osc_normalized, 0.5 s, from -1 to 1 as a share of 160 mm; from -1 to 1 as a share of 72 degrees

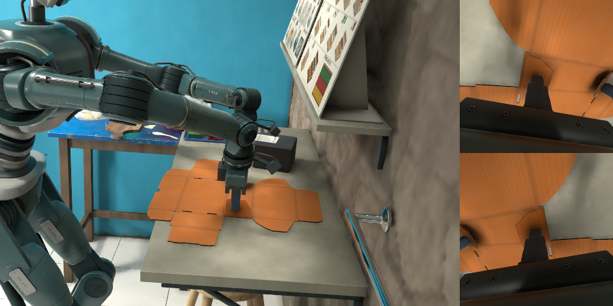R 529 -183 26, 3 22 -98, -9 -97 -22, 0. L 547 -12 26, -2 -23 -97, -9 -97 23, 0. Base. Camera 443 -1379 603, 5 94 -35, 100 -3 7

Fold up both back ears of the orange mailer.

[-0.005, 0.003, 0.006, -0.041, 0.006, 0.000, 1.00, -0.002, 0.005, 0.003, 0.043, -0.008, 0.000, 1.00, 0.000, 0.000, 0.000]
